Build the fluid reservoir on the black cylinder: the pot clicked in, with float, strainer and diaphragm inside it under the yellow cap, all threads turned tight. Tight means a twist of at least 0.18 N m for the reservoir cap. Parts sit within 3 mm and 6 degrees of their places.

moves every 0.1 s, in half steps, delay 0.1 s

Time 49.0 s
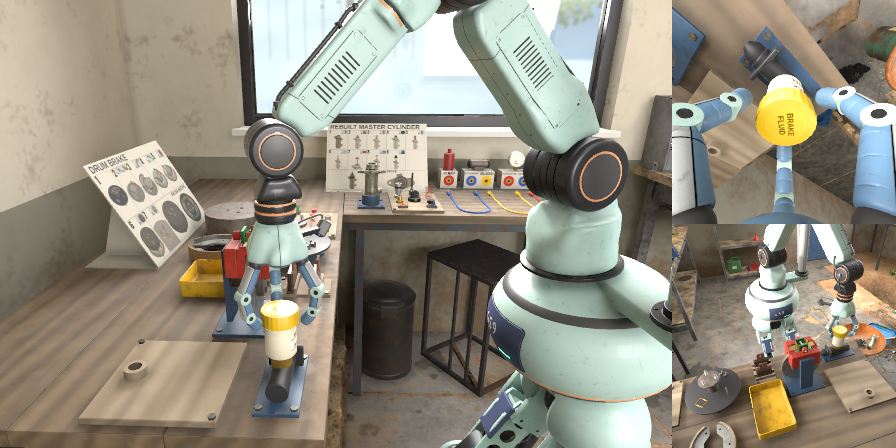C519 R481590406500600499532499405069t500458646i537521646m464521646e544470425

R500500498502394500500
R500500498500396500500
R500500500500396500500
R500500500500398500500t500504500i496498500m504497500
R500500498500424500500
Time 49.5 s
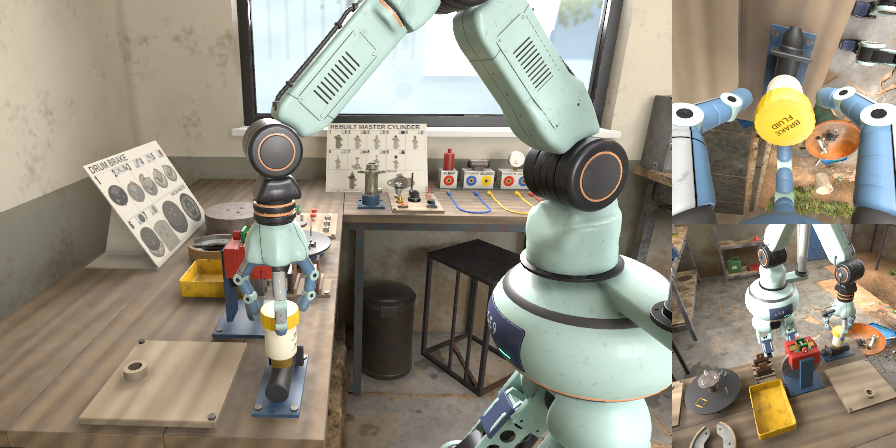C519 R481590406500600500596500474068t500458646i537521646m464521646e544470425

R500500498500450500500t500504500i496498500
R500500500500476500500t500504500i496498500m504498500
Rt500504500i496498500m504498500
Rt500504500i496497500m504498500
Rt500504500i496497500m499500500
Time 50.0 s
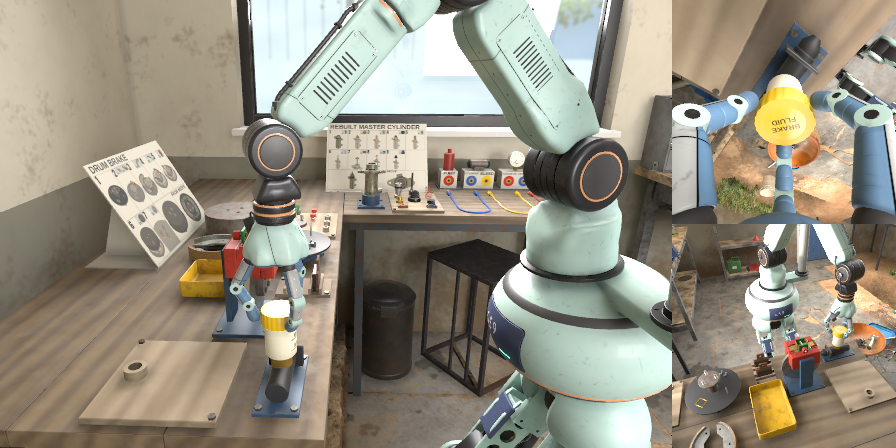C519 R481590406500600500600500506056t500465646i531518647m469518647e543470425

Rt500501500i498498500m502499500
Rt500506498i491495497m510495497
R500500500500504500500t500511497i485492495m517491495
R500500500500518500500t500513496i483490494m518490494
R500500500500538500500
R500500502500566500500i483491494m516490494
R500500502500590500500
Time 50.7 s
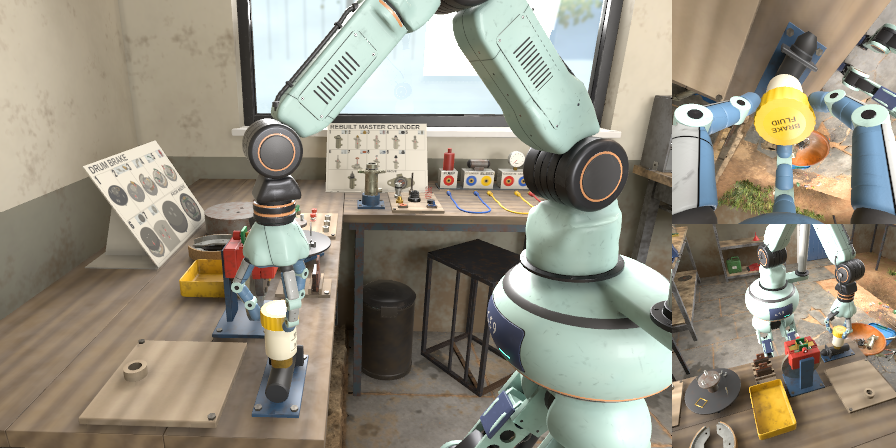C519 R481590406500600500600500491052t500466646i530517646m470518646e543470425

R500500502500600500500
R500500502500604500500
R500500502500604500500
R500500502500604500500
R500500502500604500500
